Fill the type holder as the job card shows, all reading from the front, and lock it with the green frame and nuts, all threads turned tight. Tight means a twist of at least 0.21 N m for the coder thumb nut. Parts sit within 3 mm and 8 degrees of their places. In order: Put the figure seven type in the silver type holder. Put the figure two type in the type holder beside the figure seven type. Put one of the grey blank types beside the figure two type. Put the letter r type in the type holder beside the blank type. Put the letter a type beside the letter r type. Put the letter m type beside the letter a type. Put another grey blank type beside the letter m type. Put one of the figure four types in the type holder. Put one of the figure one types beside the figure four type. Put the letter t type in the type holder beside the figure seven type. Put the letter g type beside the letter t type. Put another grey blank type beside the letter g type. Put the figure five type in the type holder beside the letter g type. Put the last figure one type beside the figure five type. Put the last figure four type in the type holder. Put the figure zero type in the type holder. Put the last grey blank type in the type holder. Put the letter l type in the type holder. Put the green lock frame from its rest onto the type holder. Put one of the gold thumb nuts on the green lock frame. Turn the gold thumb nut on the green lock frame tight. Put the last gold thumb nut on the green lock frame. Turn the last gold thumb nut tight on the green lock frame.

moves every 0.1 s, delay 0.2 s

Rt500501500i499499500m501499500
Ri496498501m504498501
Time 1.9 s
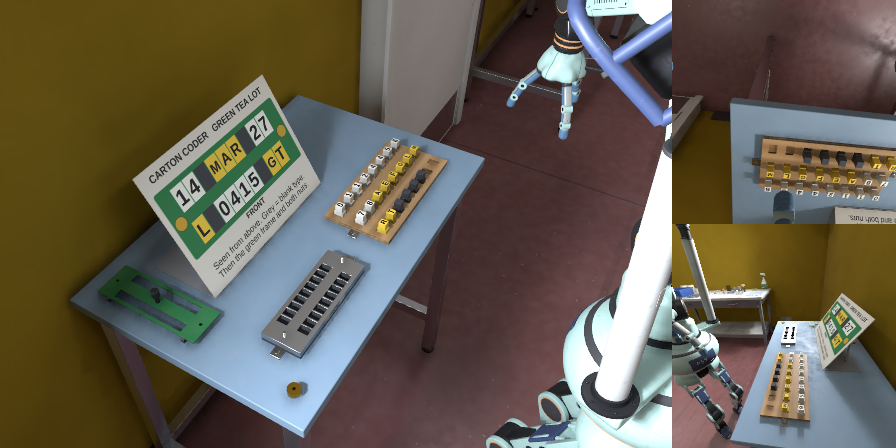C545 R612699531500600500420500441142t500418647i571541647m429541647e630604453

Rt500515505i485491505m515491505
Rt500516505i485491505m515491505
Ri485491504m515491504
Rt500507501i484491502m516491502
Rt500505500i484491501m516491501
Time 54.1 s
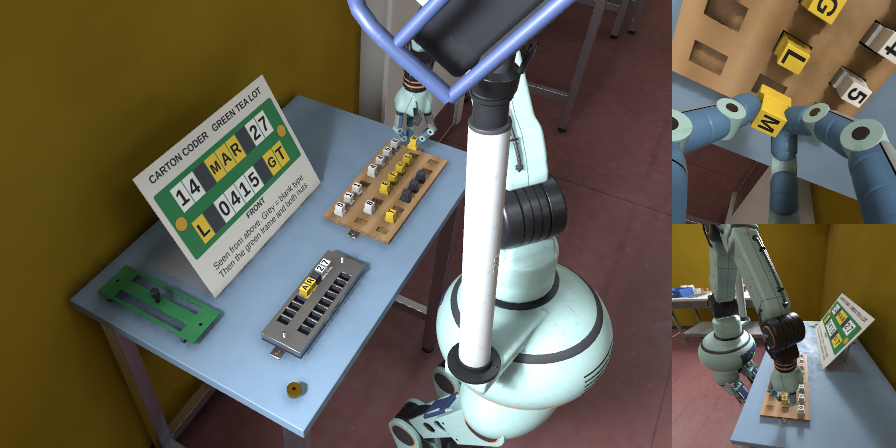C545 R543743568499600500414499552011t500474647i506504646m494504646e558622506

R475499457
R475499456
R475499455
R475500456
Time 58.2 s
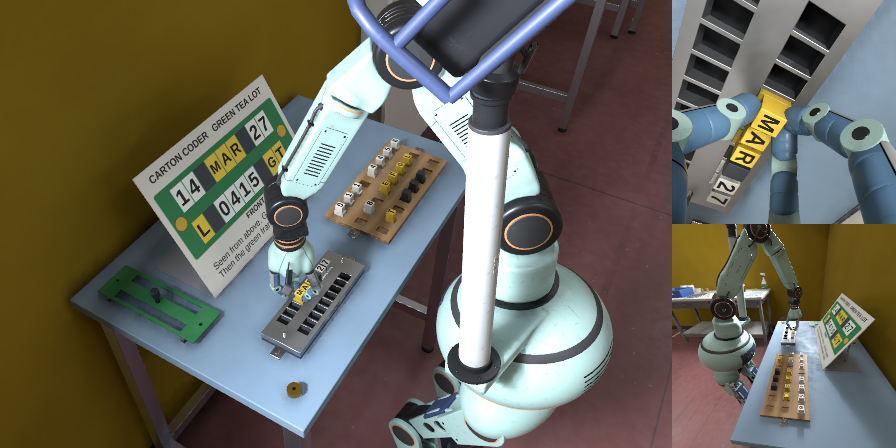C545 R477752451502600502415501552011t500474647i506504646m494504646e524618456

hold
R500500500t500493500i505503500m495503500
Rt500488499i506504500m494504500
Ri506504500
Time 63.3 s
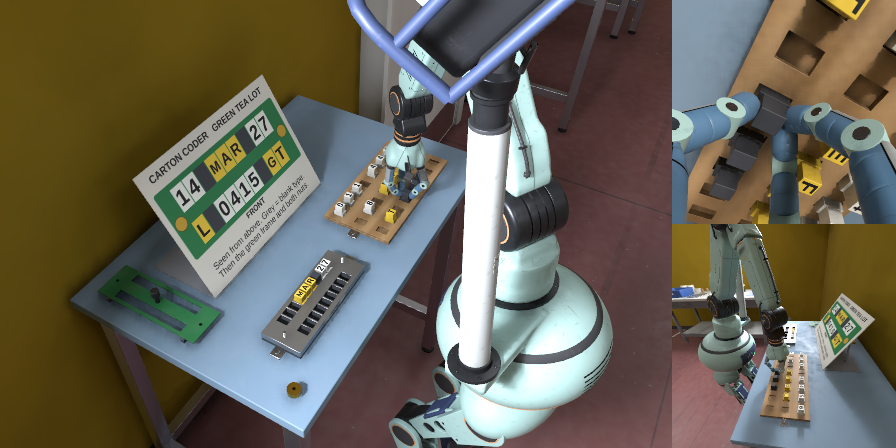C545 R537753529500600500414500551013t500474648i507505646m493505647e553614492

Rt500511494i491492493m509493493
hold
hold
R500491500
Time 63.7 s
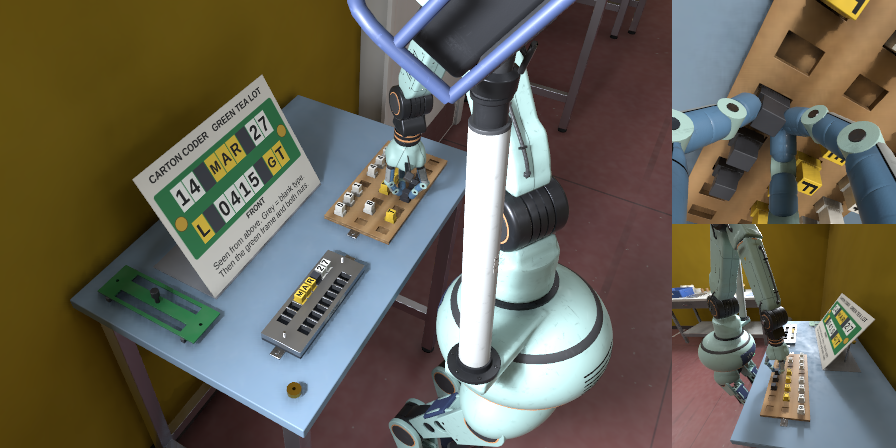C545 R537753529500600500414500551011t500474647i505504646m493504646e553614492

R499481499
R497475496
R493473491
R485480481
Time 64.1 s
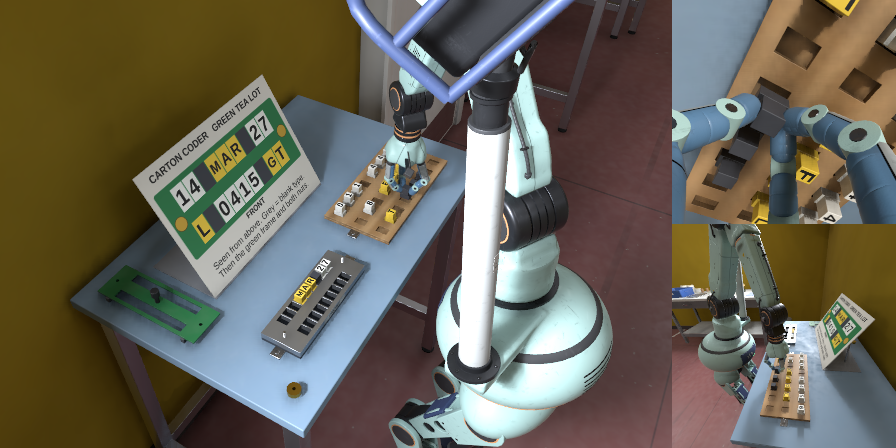C545 R537750529500600500414500551011t500474646i505504646m493503645e554612488

R477490470
R472496463
R470499460
R469500459
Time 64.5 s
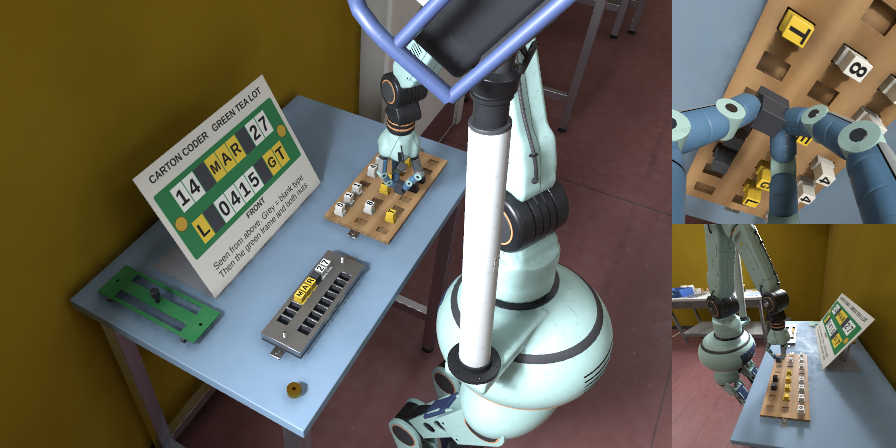C545 R530741520500600500414500551011t500474646i505504646m493503645e556607478

R468500460
R468500460
R469501460
R470501460
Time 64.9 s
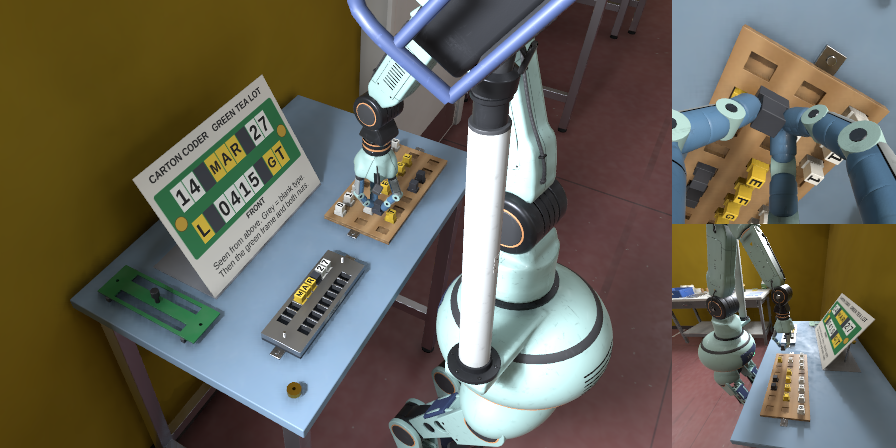C545 R517740502500600500414500551011t500474646i505504646m493503645e554606471

R469501459
R469500459
R468500459
R469501460499500500500
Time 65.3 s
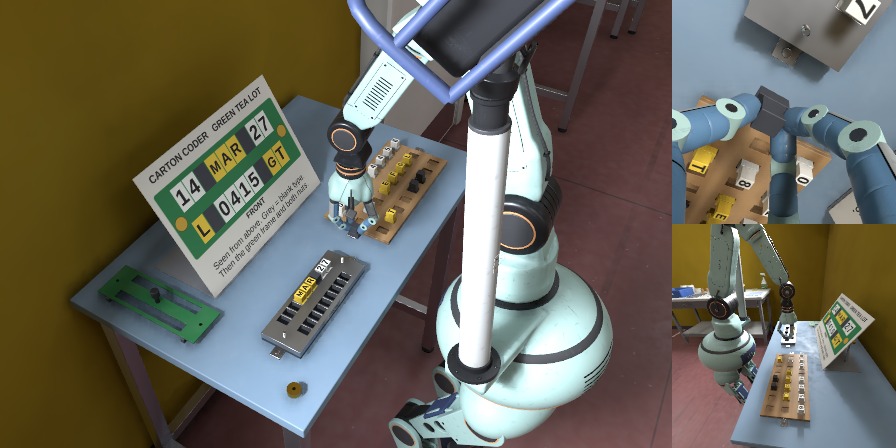C545 R504740485500600500414500551011t500474646i505504646m493503645e549606466

R468501459
R468501459
R469501460
R471502462
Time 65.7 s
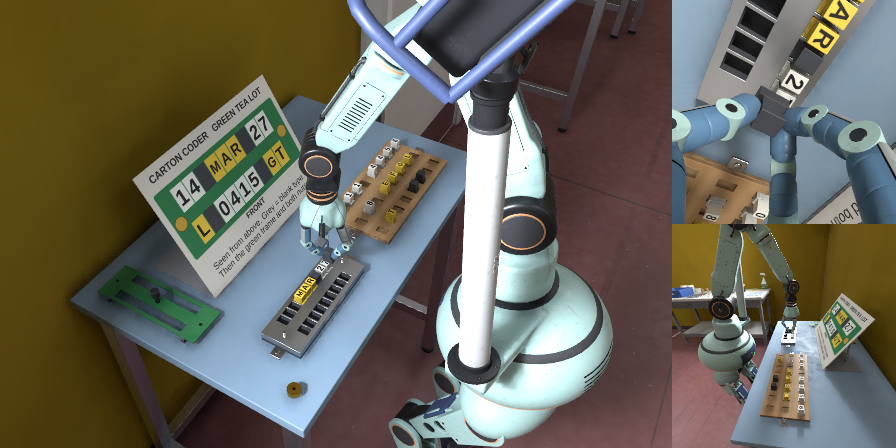C545 R490740467501600501414500551011t500474646i505504646m493503645e541608462

R473503465
R480507475
R489511487
R496513495
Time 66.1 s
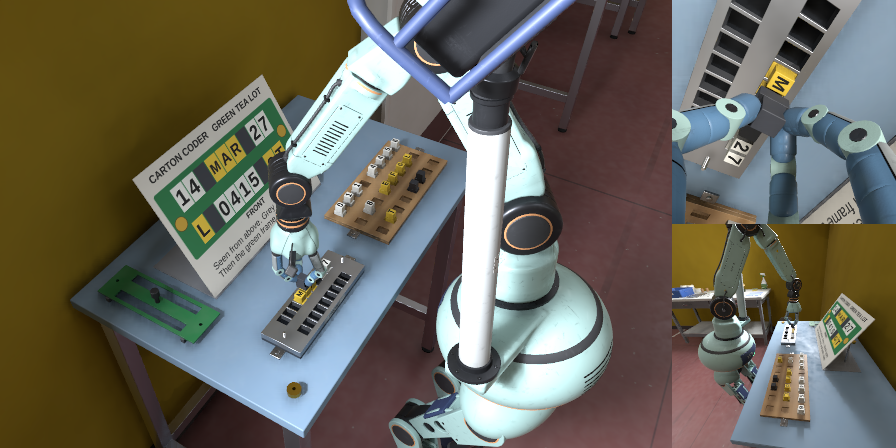C545 R478741450501600500414500551011t500474646i505504646m493503645e532612456

R500514499
R500512500
R500508500
hold
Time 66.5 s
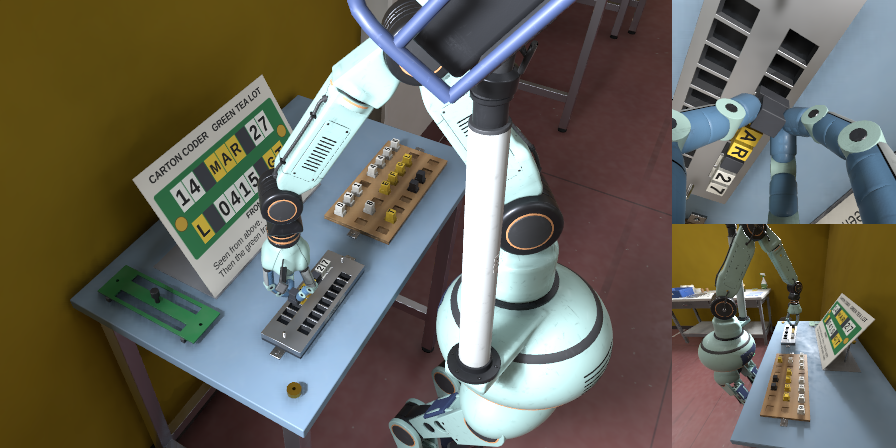C545 R475746446500600500414501551011t500474646i505504646m493503645e527615454

hold
hold
R500500500500499501500
R500501500500497502500
R500502499499497502500
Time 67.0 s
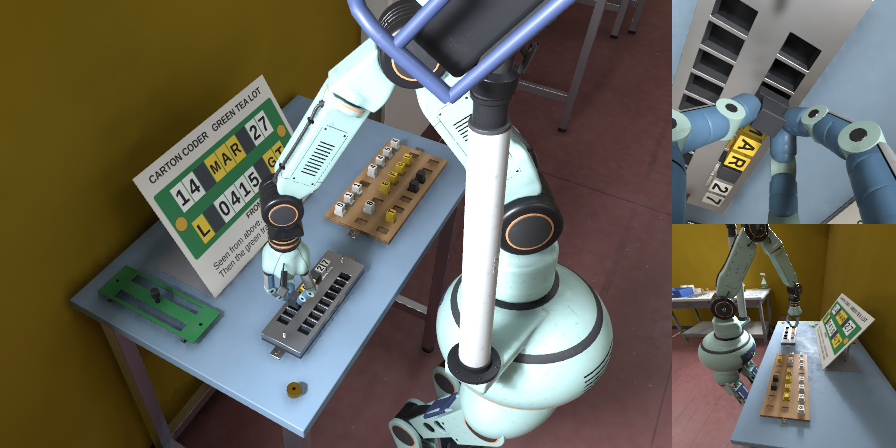C545 R475748446500600500414500551011t500474646i505504646m493503645e526616454

R499504499
R500506500
R500506500
R500505500
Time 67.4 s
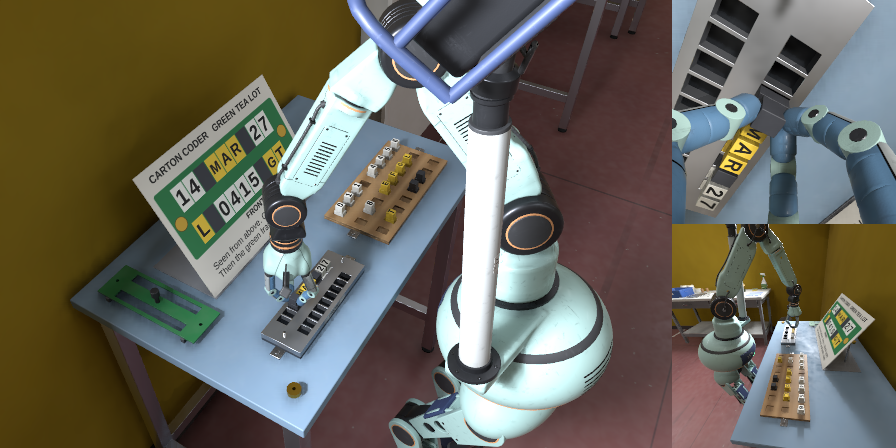C545 R475749446498600499412499548011t500474646i505504646m493503645e525616454

R500506500
R500505500
hold
hold
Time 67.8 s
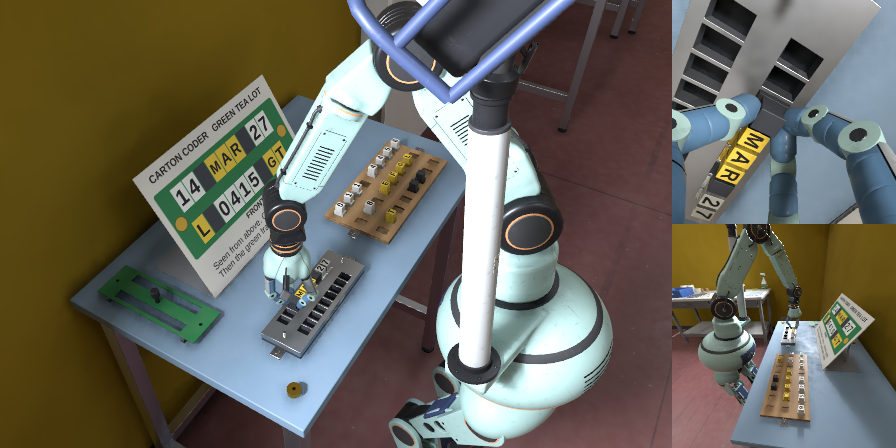C545 R475752446498600499412499548011t500474646i505504646m493503645e524618454

Rt500494500i505503500m495503500
Rt500487500i506504500m494504500
Rt500488499i506504500m494504500
Rt500486499i507504500m494503500
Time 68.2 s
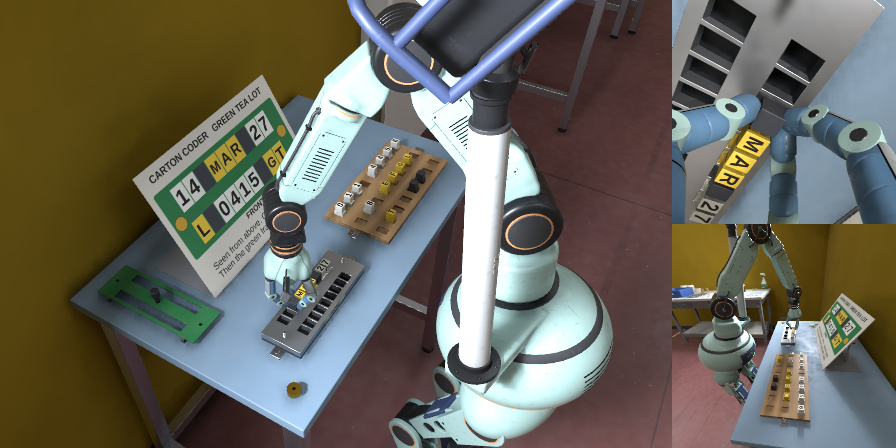C545 R475752446498600499412499548012t500474646i506504646m493504645e523618454

Rt500494500i504502501m497501501
Rt500499501i502500501m499501501
hold
Rm501500501
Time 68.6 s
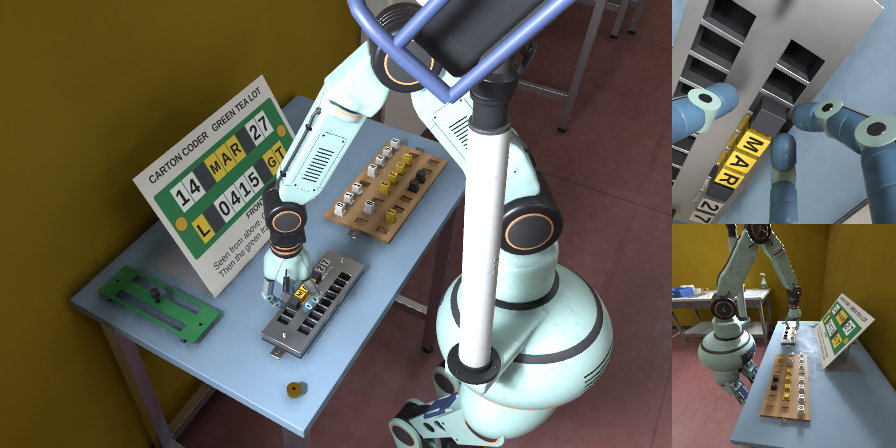C545 R475752446498600499412499548033t500458645i513508646m486508645e523618454

hold
hold
hold
R500494500
R500486501
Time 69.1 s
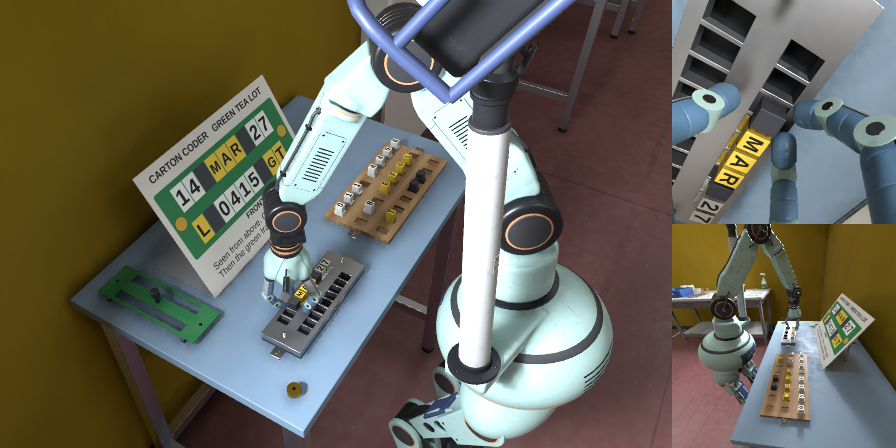C545 R475752446498600499412499548031t500460646i513508646m486508647e523618454

R502480505
R505478511
R510484524
R515492537
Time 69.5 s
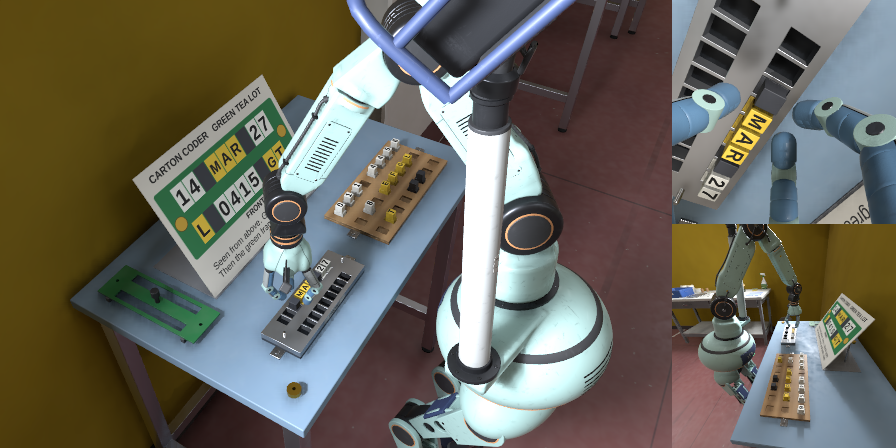C545 R475746448498600499412499548031t500460646i513508646m486508647e527615455

R518497546
R520499549
R520500548501501499500
R520500548
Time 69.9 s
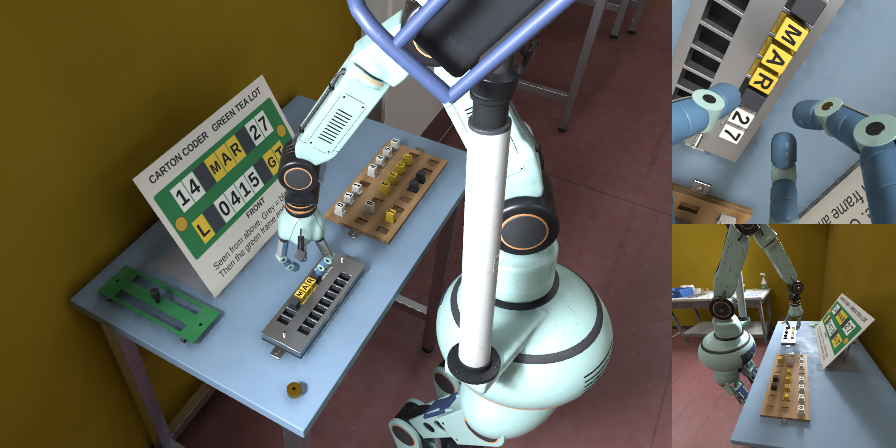C545 R482742464498600498412499548031t500460646i513508646m486508647e535611461

R520500550
R520501550
R521501550
R521500549501501499500
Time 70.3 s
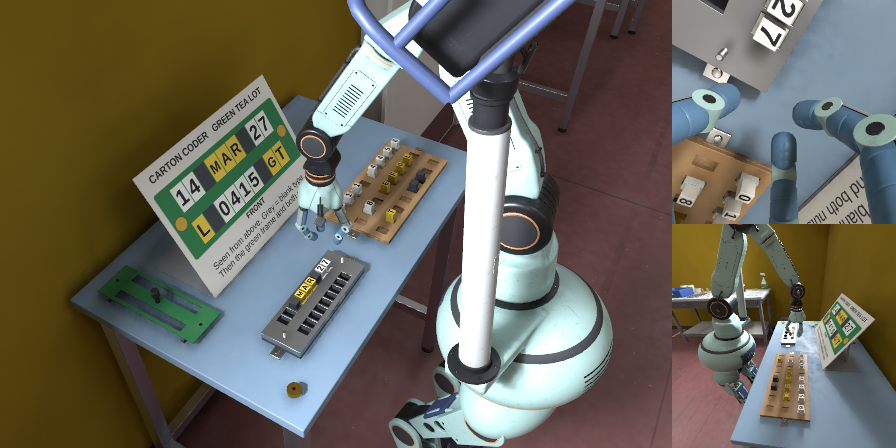C545 R491742486498600498413499549031t500460646i513508646m486508647e540610468

R520500549
R520501550
R520501551
R520500550501501499500
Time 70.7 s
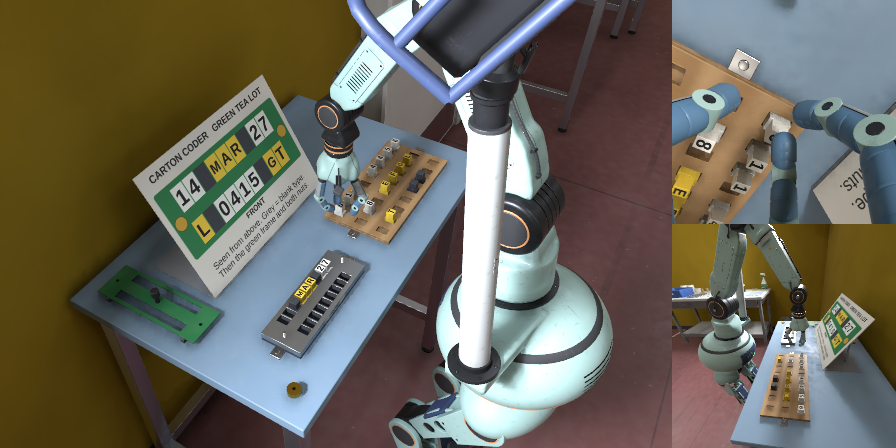C545 R500742507498600498413500550031t500460646i513508646m486508647e543611476

R521500550
R520501549
R519502548
R519503547502501499500
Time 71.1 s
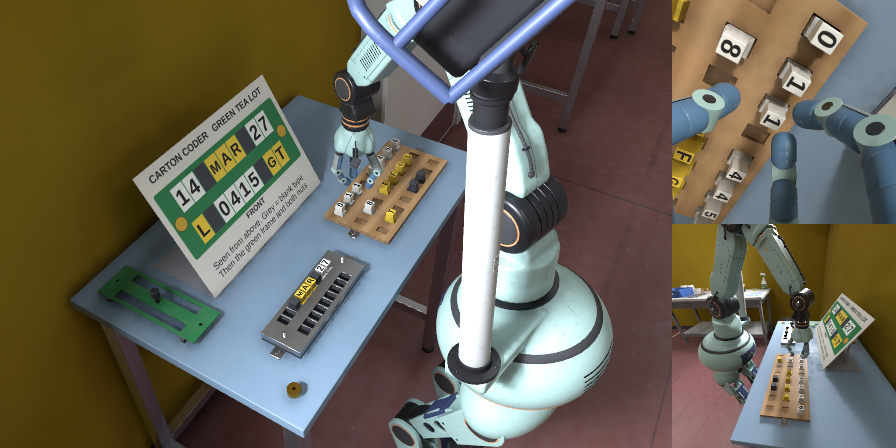C545 R509742530499600498414500550031t500460646i513508646m486508647e545614486

R517509541
R512514530
R506518517
R502518505
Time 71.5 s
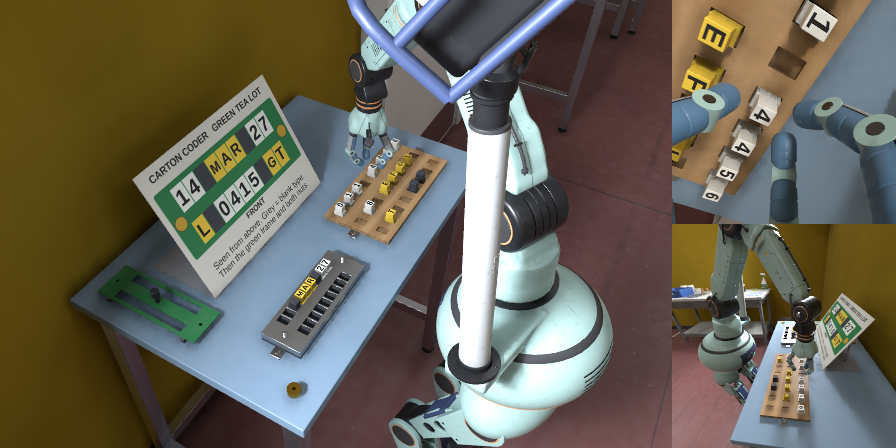C545 R516745548499600499414500551031t500460646i513508646m486508647e546619496

R500515501
R500511500
hold
hold
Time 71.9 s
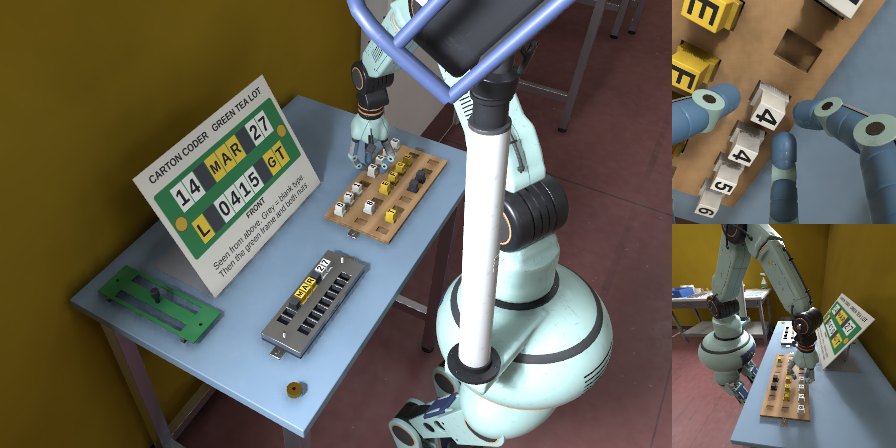C545 R517752551500600500414500551031t500460646i513508646m486508647e545624502

R500500499
hold
R500500500
hold
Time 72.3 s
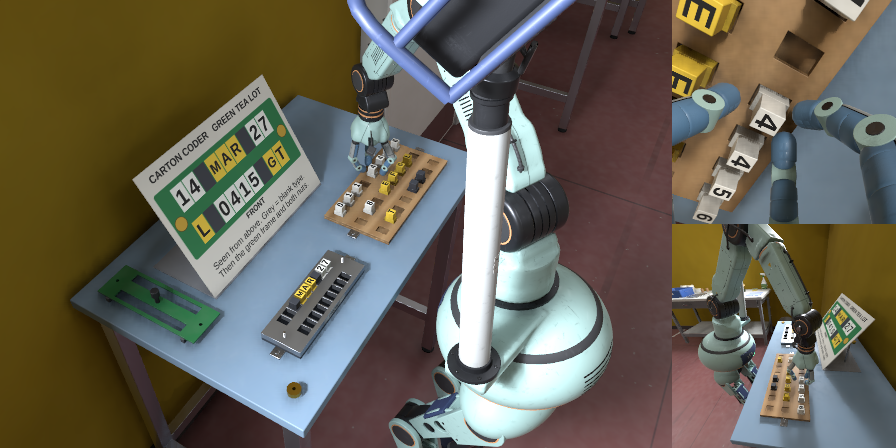C545 R517753551500600500414500551031t500460646i513508646m486508647e544625502

Rt500513500i493496499m508496498
hold
Rt500513500i493496499m507496499
hold
Rt500505500i497498499m502498500
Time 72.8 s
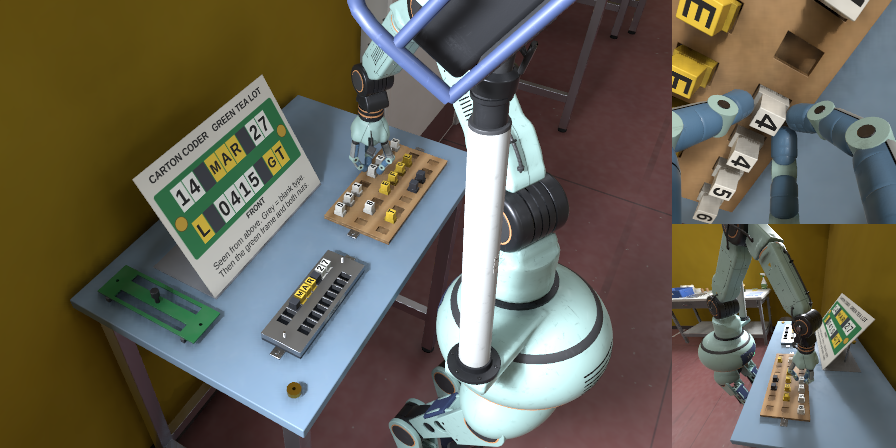C545 R517753551500600500414500551016t500471647i508505646m492505645e544625502

Rt500507499i495497498m504497499
Rt500508498i494496497m505496497
Rt500510497i492495496m507495496
Rt500510497i491493495m508494495
Rt500511496i491492494m509493494
Rt500511495i490491493m509492493
hold
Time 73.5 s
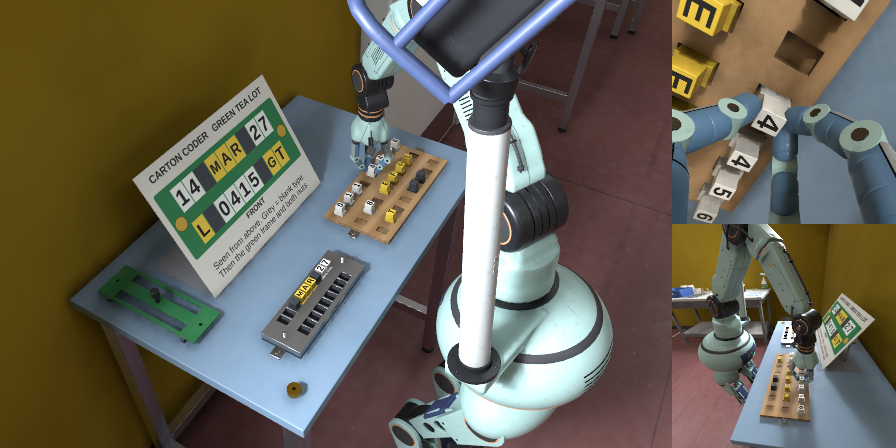C545 R517753551500600500414500551011t500475647i506504646m493504646e544625502

hold
R500491500
R500482499
R498475496
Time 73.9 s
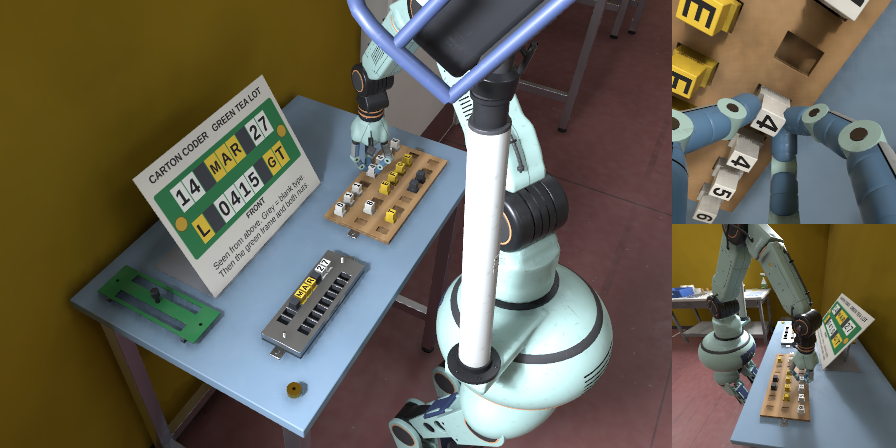C545 R517753551500600500414500551011t500475647i506504646m494504646e544625502

R495472490
R489479477
R484489463
R481496455
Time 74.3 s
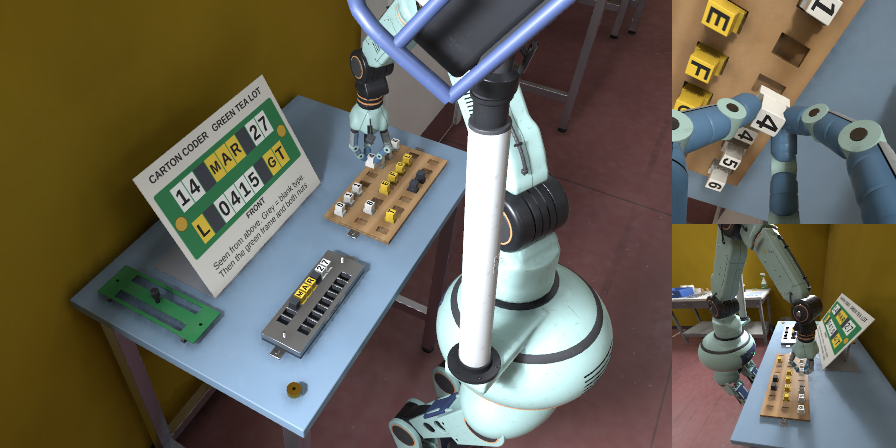C545 R516742548499600500414499551011t500474647i506504646m494504646e547619496

R480499453
R480500452
R480500451
R479500451
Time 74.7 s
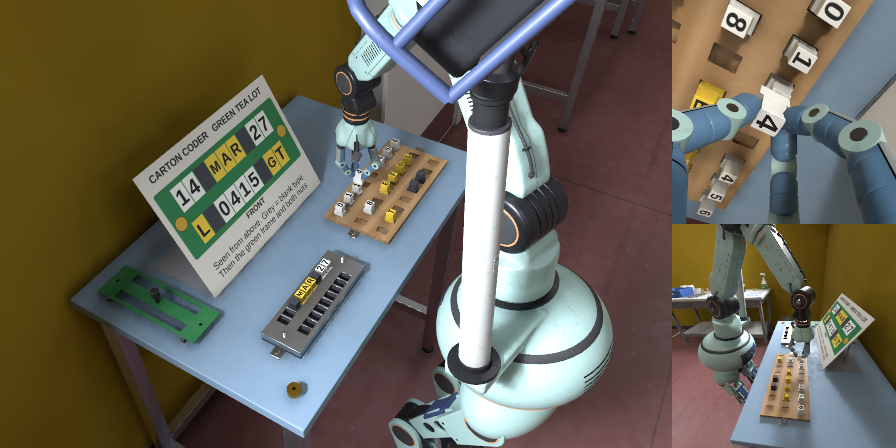C545 R508740528500600501414500551011t500474647i506504646m494504646e546614486

R480500452
R479500451
R479500451
R480500452
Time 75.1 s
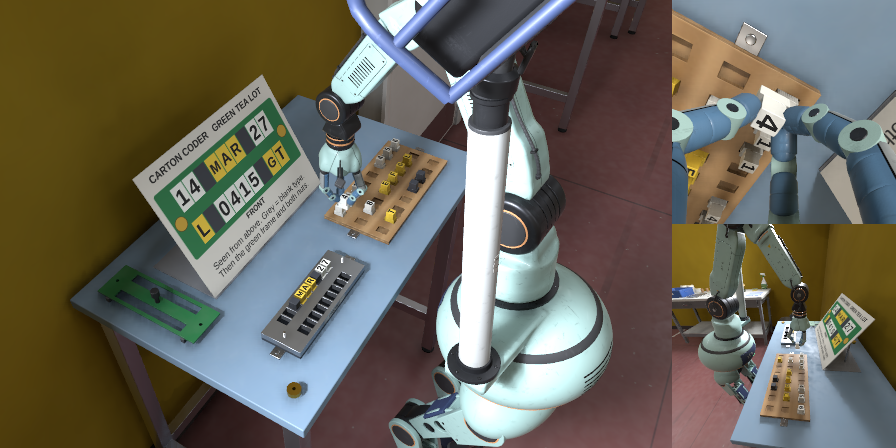C545 R499740506500600501414500551011t500474647i506504646m494504646e544611476

R480500452
R479500452
R479500452
R479500451
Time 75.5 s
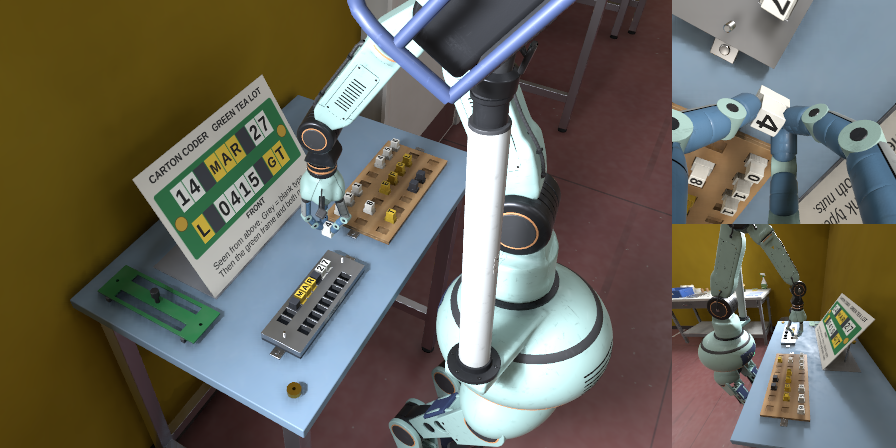C545 R490740485500600501414500551011t500474647i506504646m494504646e541610469

R480501452
R479501451
R479500452
R480501453
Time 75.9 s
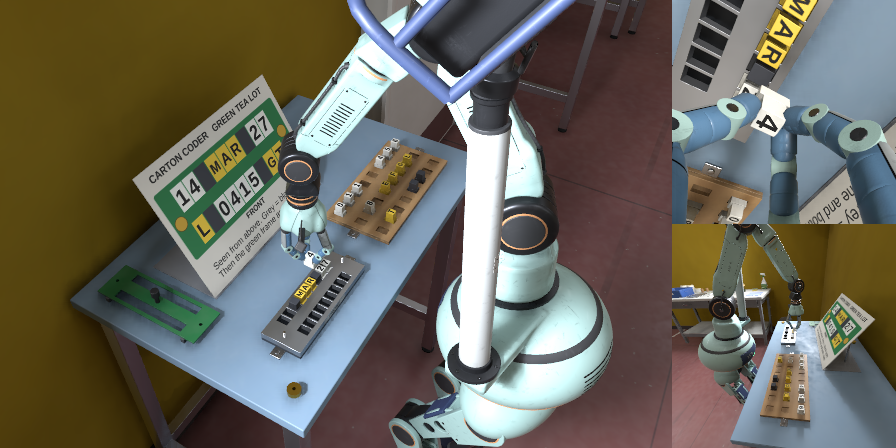C545 R481740464500600501414500551011t500474647i506504646m494504646e537611462

R482503459
R487507471
R493511485
R497513495
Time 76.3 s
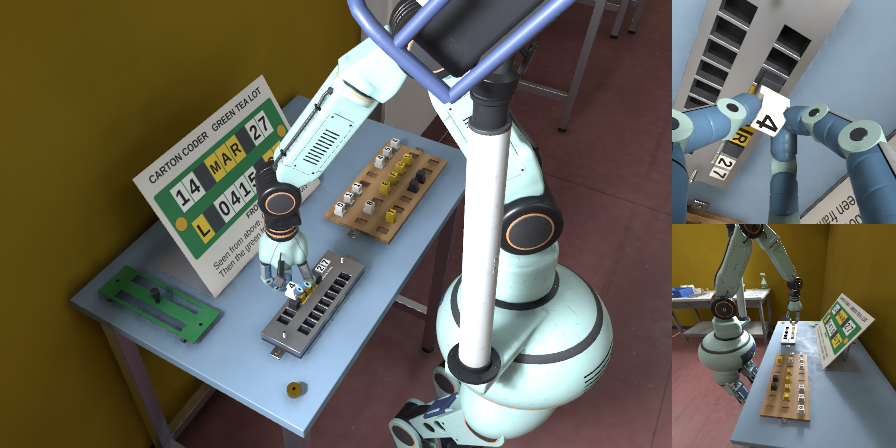C545 R473741444500600501414500551011t500474647i506504646m494504646e530613454

R499514498
R501512500
R500507500
R500504500
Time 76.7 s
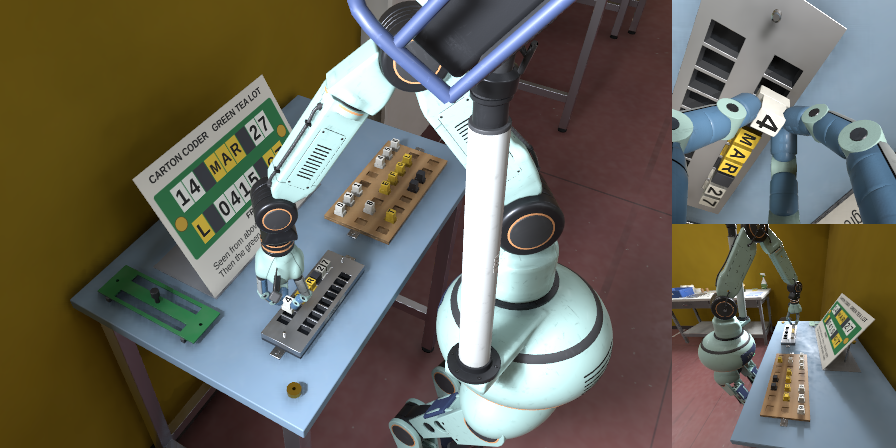C545 R472747442500600500414500551011t500474647i506504646m494504646e525616452

hold
hold
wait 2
R500501501499500500500
R500502501498499500500
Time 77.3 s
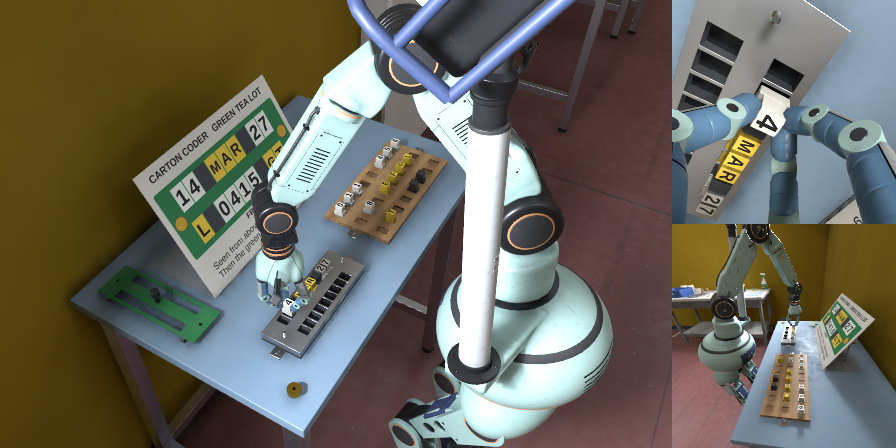C545 R472748442500600500414500551011t500474647i506504646m494504646e524617452

R500504500
R500506500
R500506500
R500505500
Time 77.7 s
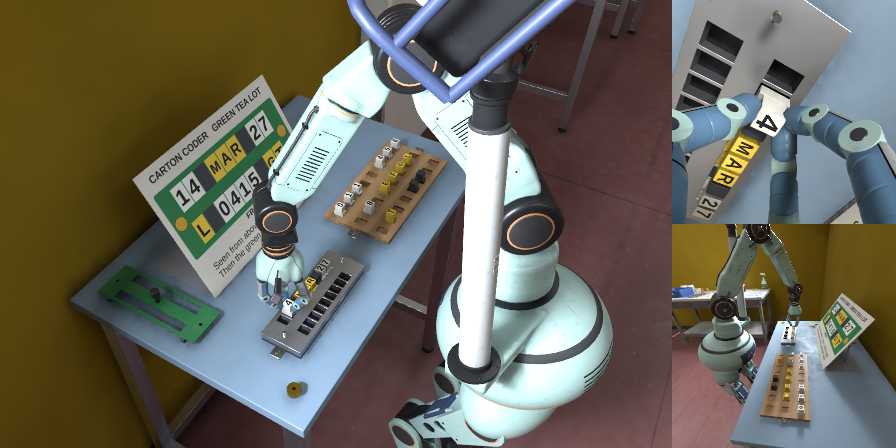C545 R472749442500600498414501550011t500474647i506504646m494504646e523618453

R500505500
R500505500
hold
hold
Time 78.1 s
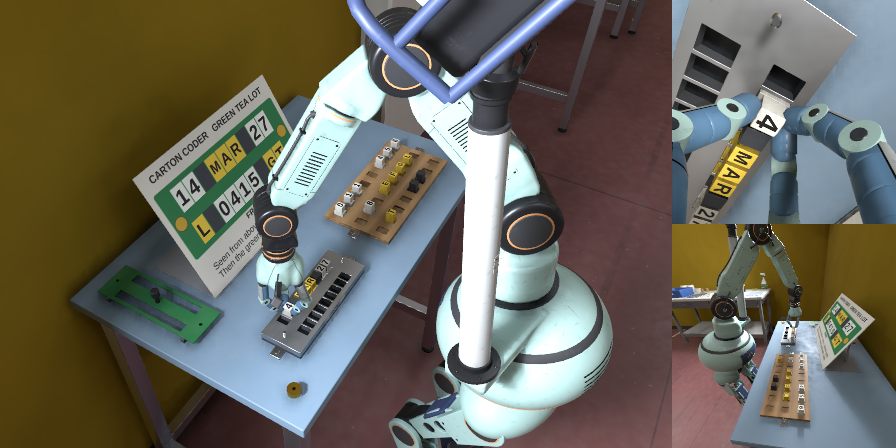C545 R472752442500600498414501550011t500474647i506504646m494504646e522619453

hold
Rt500487500i506504500m494504500
Rt500489499
Rt500490498i506504500m494504500
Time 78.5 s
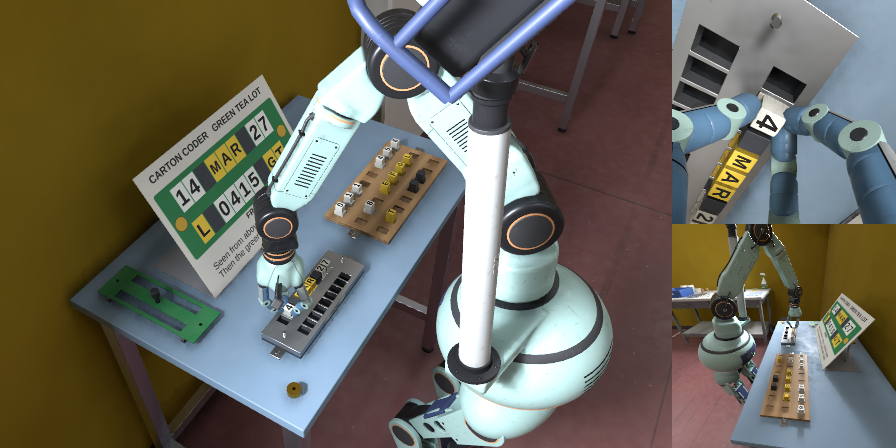C545 R472752442500600498414501550011t500474647i506504646m494504646e521619453

Rt500488499i506503501m495503501
Rt500494501i503501501
Rt500498501m499500501
Rm500500501
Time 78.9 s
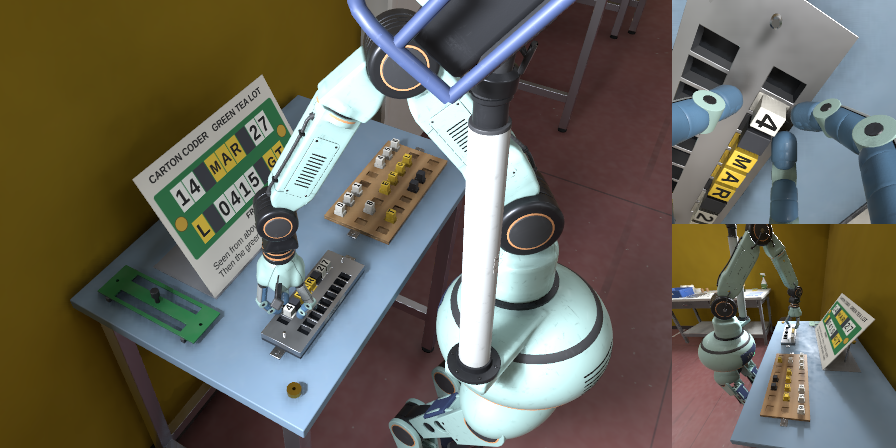C545 R472752442500600498414501550031t500460646i513508646m487508646e521619453

hold
Rt500501500
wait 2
R500493500
R501486501
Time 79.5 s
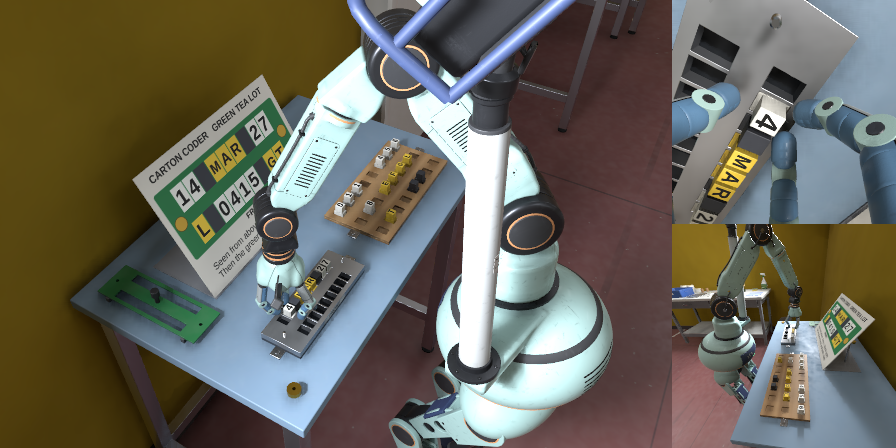C545 R472752442500600498414501550032t500460646i514508647m487508647e521619453

R502480505
R504478511
R508485524
R513492537
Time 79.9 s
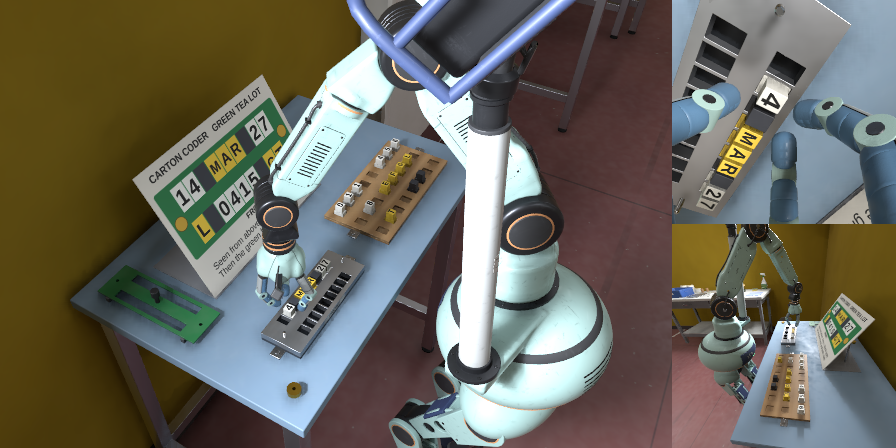C545 R473746443500600498414501550032t500460646i514508647m487508647e525616453

R516497545
R518499549
R519500548
R518500549
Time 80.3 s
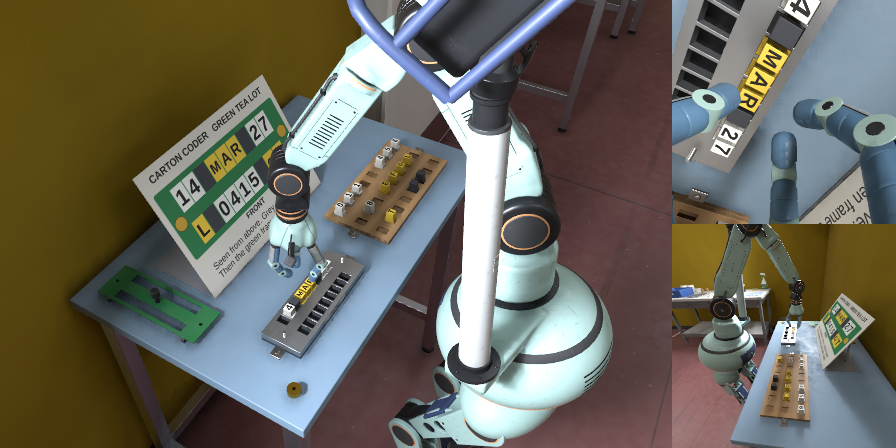C545 R479742460499600498414501550031t500460646i514508647m487508647e532613459

R518500550502501499500
R518500549
R518500549
R518500548
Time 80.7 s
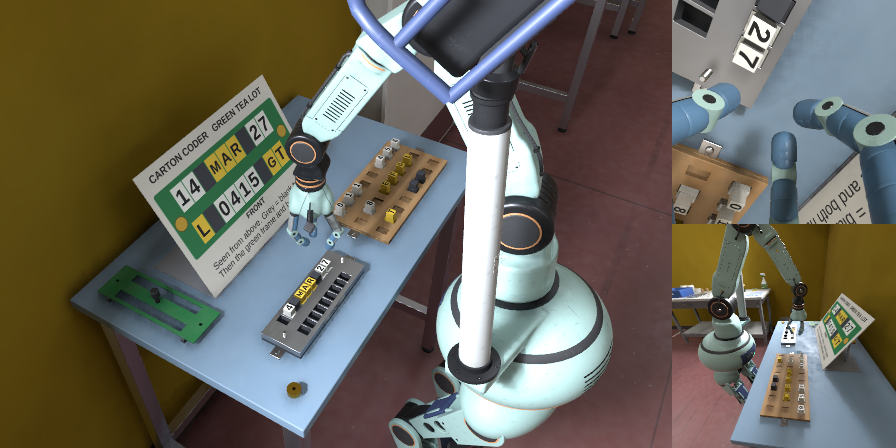C545 R487742482500600498414501551031t500460646i514508647m487508647e537612467

R518500549
R518501549
R518502550
R517504547
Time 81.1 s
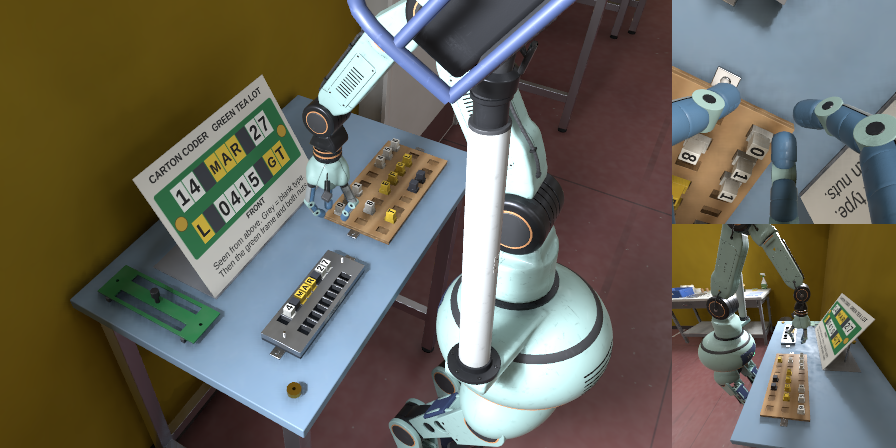C545 R494742504500600498414501551031t500460646i514508647m487508647e540612475

R515508540
R511514530
R506518516
R502519506
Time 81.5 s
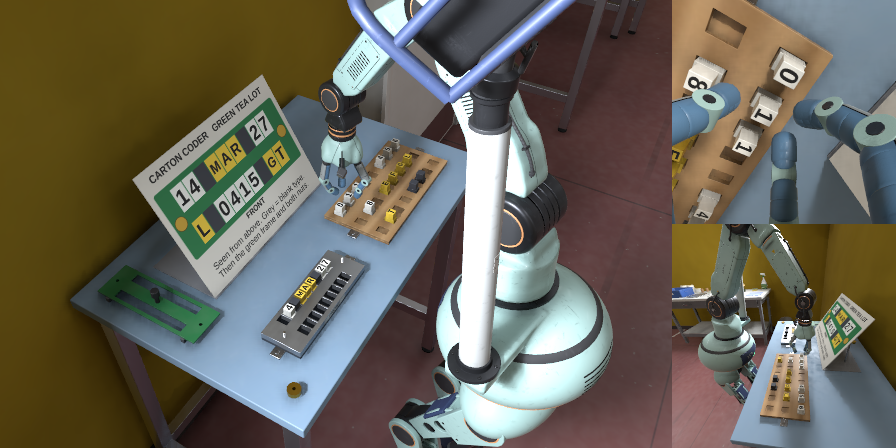C545 R501745522500600499414501551031t500460646i514508647m487508647e541615484

R500515501
R500510500
R500505499
hold
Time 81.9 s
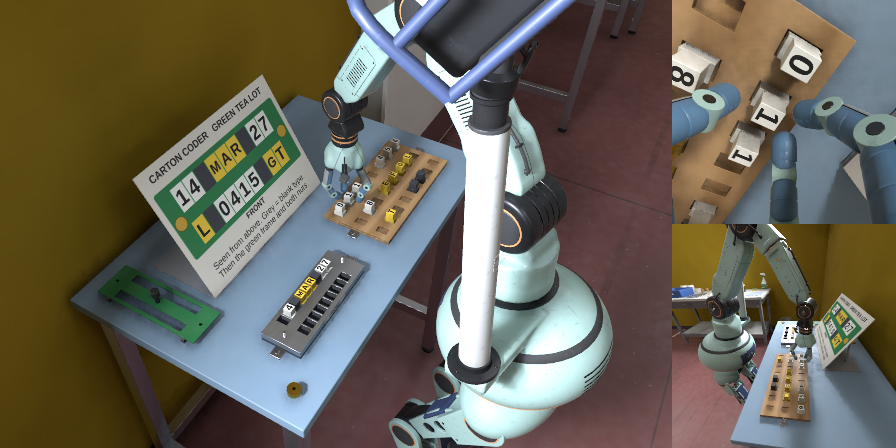C545 R502752525500600499414501551031t500460646i514508647m487508647e538620490

hold
hold
Rt500513501i492496499m508495499
hold
Rt500513500i493496499
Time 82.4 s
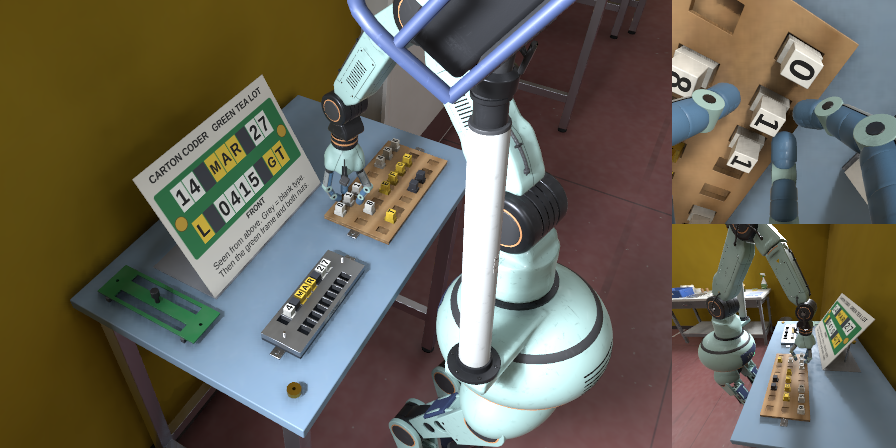C545 R502753525500600499414501551031t500460647i514508647m487508647e538620490

hold
Rt500505499m503499498
Rt500507498i497498498m504498497
Rt500509497i495497497m506497496
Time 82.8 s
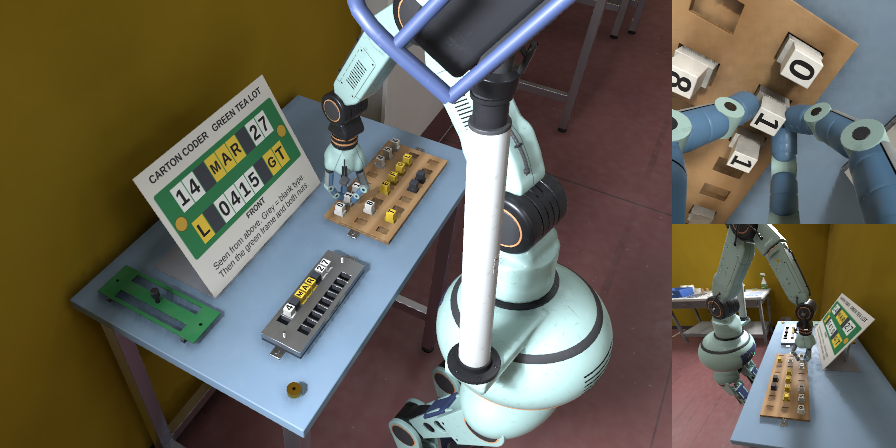C545 R502753525500600499414501551013t500473647i507505647m493504647e538620490

Rt500510496i493495495m506495495
Rt500510496i492494495m507494495
Rt500510495i491492493m508492494
hold
